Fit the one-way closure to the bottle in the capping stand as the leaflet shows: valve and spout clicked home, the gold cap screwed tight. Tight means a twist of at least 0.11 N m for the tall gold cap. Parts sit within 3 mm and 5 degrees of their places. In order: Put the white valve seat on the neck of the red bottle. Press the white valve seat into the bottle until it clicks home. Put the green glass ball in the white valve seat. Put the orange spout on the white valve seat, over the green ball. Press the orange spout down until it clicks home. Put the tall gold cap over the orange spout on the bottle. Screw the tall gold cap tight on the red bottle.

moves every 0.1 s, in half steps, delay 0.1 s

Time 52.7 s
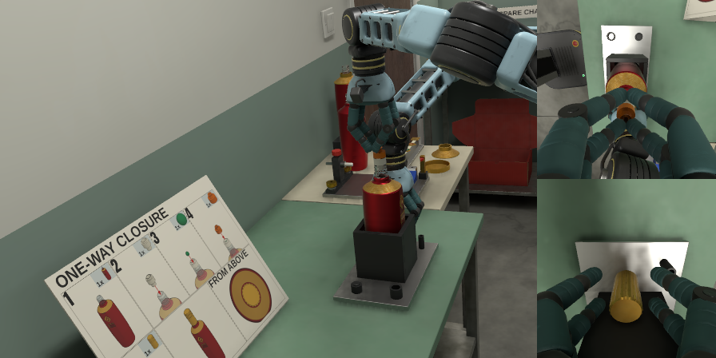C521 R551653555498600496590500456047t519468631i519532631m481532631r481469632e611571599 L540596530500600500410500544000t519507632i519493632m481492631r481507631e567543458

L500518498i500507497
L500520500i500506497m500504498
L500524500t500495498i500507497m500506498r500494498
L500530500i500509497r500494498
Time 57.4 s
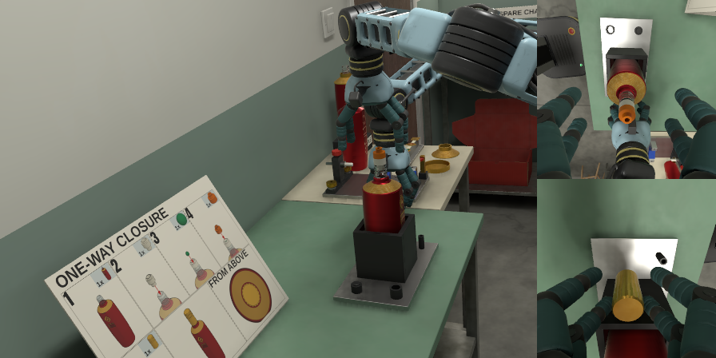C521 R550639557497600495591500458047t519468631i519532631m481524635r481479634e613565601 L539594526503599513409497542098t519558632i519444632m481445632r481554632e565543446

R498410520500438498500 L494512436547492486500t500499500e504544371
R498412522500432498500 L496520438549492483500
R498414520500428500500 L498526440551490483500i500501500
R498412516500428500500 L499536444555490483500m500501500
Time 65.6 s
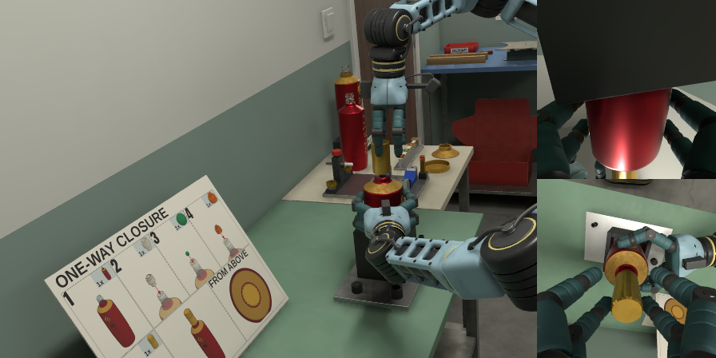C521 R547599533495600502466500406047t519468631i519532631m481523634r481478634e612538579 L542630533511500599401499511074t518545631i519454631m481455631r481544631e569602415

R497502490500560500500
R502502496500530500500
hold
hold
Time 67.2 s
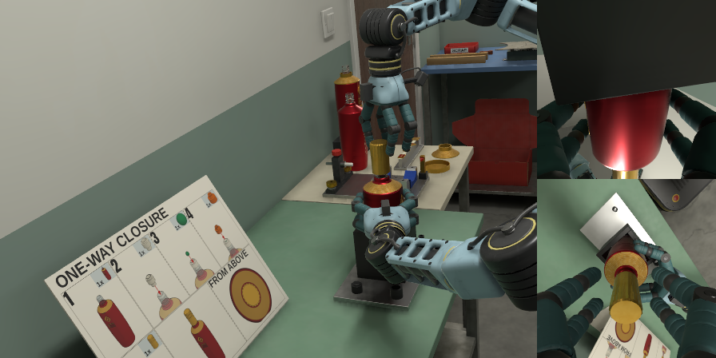C521 R547599537496600498549500413049t519467631i519533631m481534632r481467631e610543583 L542630533511500599401500511074t519545631i519454631m481455631r481544631e569602415

R485500513502366500500
R483500510502366500500m500499500r500501500e481524488
R482500506502366500500e480520482
R482498500502366500500
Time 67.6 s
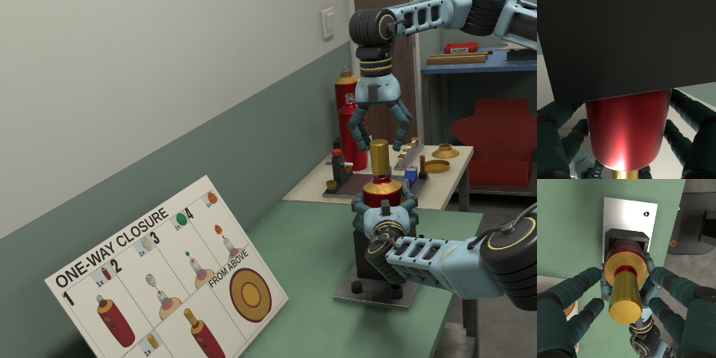C521 R544600539499600497594500467048t519468631i519532631m481532632r481467631e608549584 L542630533511500599401500511074t519545631i519454631m481455631r481544631e569602415

R482498498500366502500
R483500492500364502500
R483500490500364502500
R489500485502366502500
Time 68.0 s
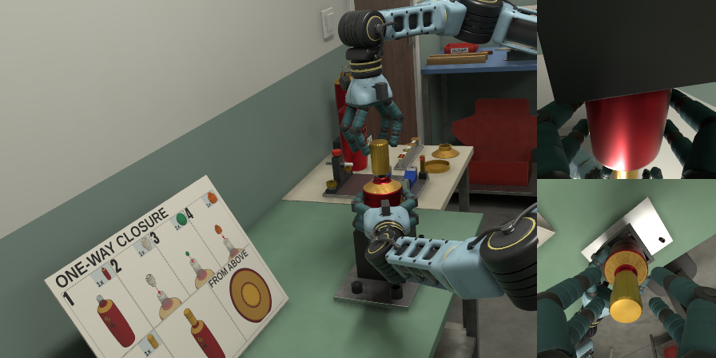C521 R540599538502600497583500555048t519468631i519532631m481532632r481468631e605552581 L542630533511500599401500511074t519545631i519454631m481455631r481544631e569602415

R490498483502366502500
R494498480500366502500
R500498480500366502500
R504500480498366502500
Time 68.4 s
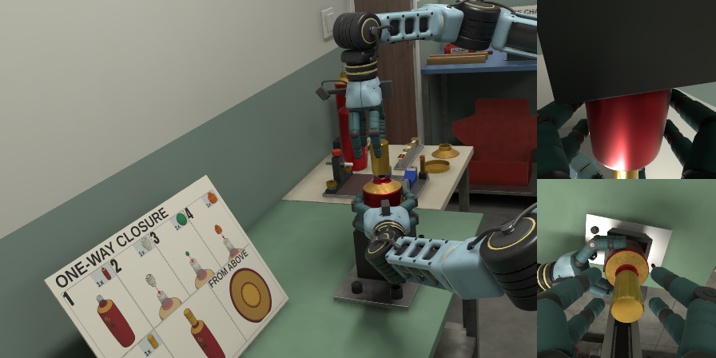C521 R538599535502600500527500596048t519468631i519532631m481532632r481468631e602555575 L542630533511500599401500511074t519545631i519454631m481455631r481544631e569602415

R508500479498366502500
R512500481498366502500
R515498485500366502500
R519498488500366500500
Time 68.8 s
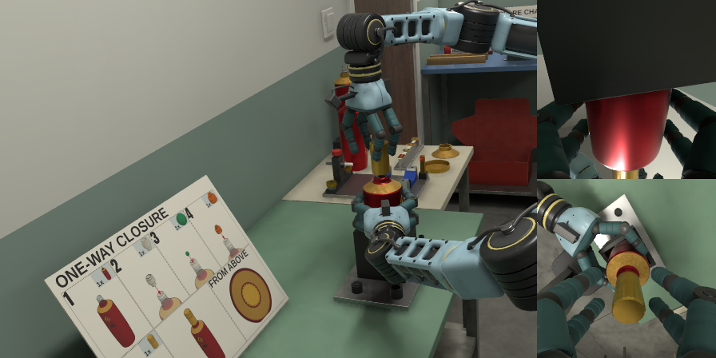C521 R539599531501600501440500580048t519468631i519532631m481532632r481468631e601556574 L542630533511500599401500511074t519545631i519454631m481455631r481544631e569602415

R521498490500366500500e505500510
R524500494498366500500
R524498498498368500500
R522498502498380498500
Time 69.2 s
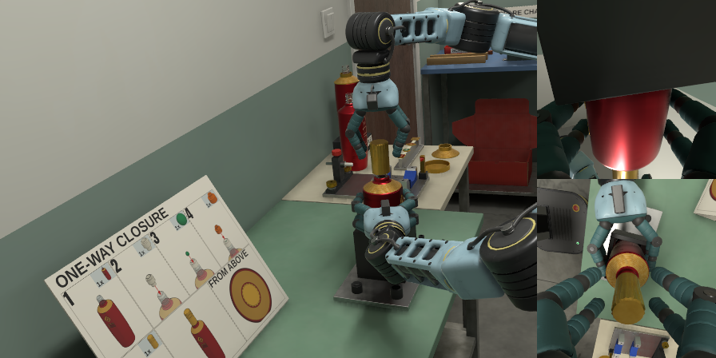C521 R542599529500600501401500511048t519468631i519532631m481532632r481468631e602556576 L542630533511500599401500511074t519545631i519454631m481455631r481544631e569602415

R518498504500398498500
R513500505500434498500
R508500503500468500500
hold
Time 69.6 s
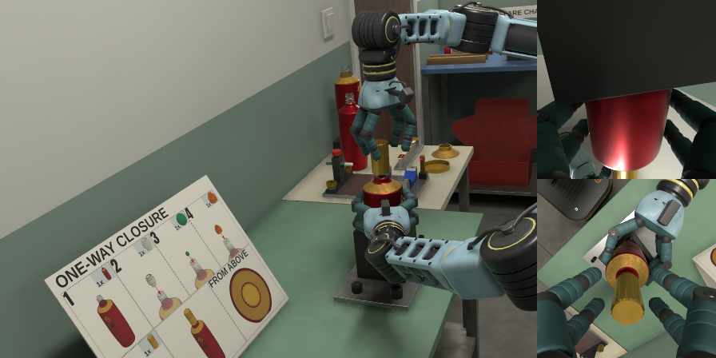C521 R545599530500600500410500456048t519468631i519532631m481532632r481468631e602558579 L542630533511500599401500511074t519545631i519454631m481455631r481544631e569602415

R504498500500498500500
hold
hold
R502500502
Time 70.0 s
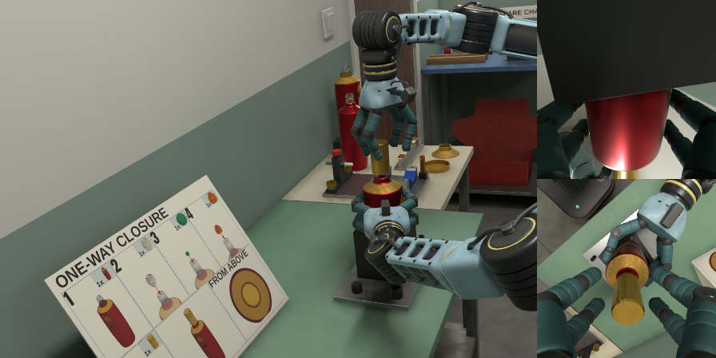C521 R545599530500600500411500454048t519468631i519532631m481532632r481468631e602558579 L542630533511500599401500511074t519545631i519454631m481455631r481544631e569602415

hold
hold
R502500502
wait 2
Rm500490500r500509500
Rm500493502r500507502
Rm500493502r500507502
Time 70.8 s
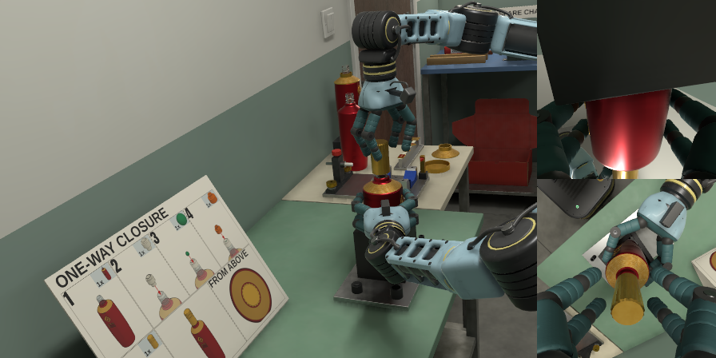C521 R545599530500600500411500454048t519468631i519532631m481528632r481471632e602558579 L542630533511500599401500511074t519545631i519454631m481455631r481544631e569602415

Rm500492501r500507501
Rm500490499r500509500
Rm500488498r500510499
Rm500488498r500511499
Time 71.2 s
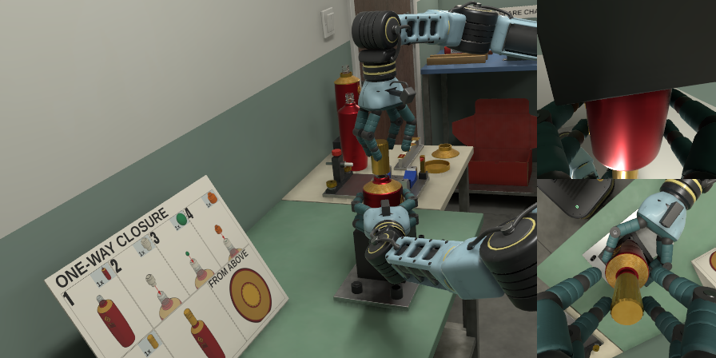C521 R545599530500600500411500454048t519468631i519532631m481524634r481477634e602558579 L542630533511500599401500511074t519545631i519454631m481455631r481544631e569602415

Rr500511498
hold
hold
R498500498500530500500
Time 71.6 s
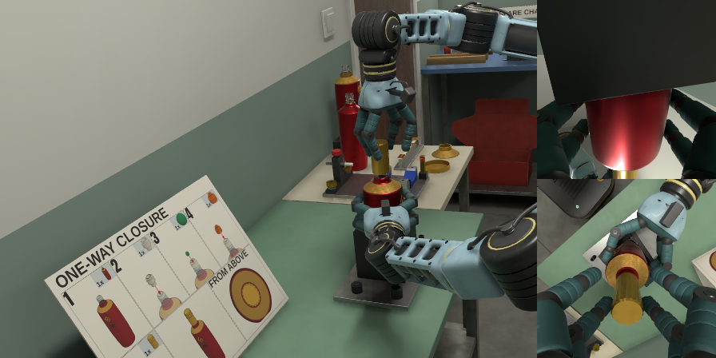C521 R545599530500600500411500454048t519468631i519532631m481523634r481478634e602558579 L542630533510500599401500510074t519545631i519454631m481455631r481544631e569602415

R492500497500564500500
R486500497500598500500
R484500502498616502500
R482500504500626502500
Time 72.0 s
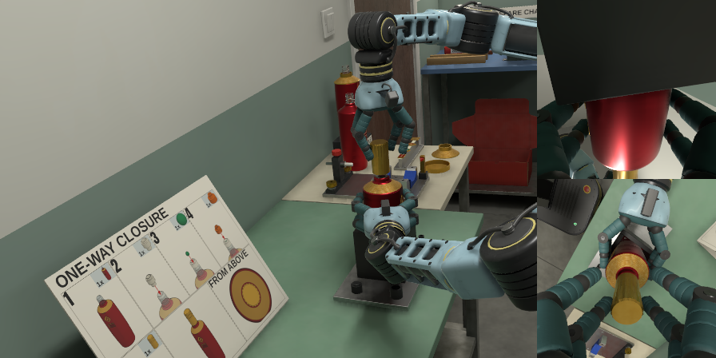C521 R543599530501600500400501493048t519468631i519532631m481523634r481478634e602558577 L542630533511500599401500511074t519545631i519454631m481455631r481544631e569602415

R483500510500630502500
R485500513500630500500
R487500515500630502500
R490500519500630502500
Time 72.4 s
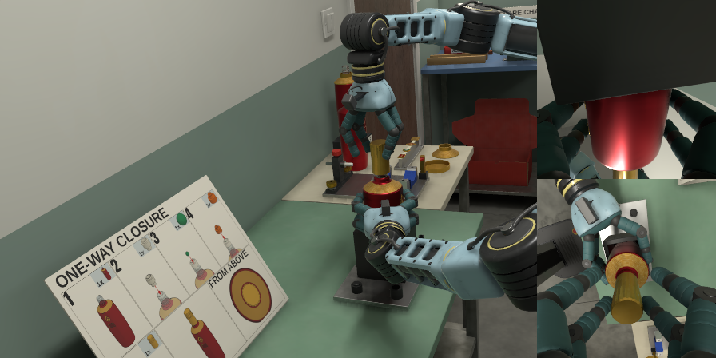C521 R539599531501600500424500565048t519468631i519532631m481523634r481478634e601557575 L542630533511500599401500511074t519545631i519454631m481455631r481544631e569602415

R494500523500630502500e504490504
R498500524500630500500e507488505
R502500524500630500500
R508500523500630500500
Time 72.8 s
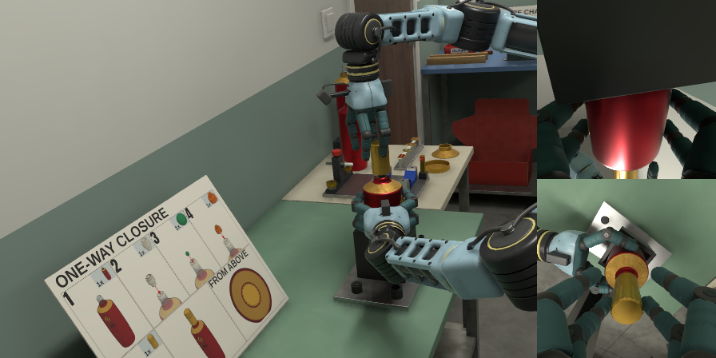C521 R538600534500600500493500600048t519468631i519532631m481523634r481478634e602555575 L542630533511500599401500511074t519545631i519454631m481455631r481544631e569602415

R512500521500630502500
R516500519500630502500
R518500516500630500500
R521500514500630498500
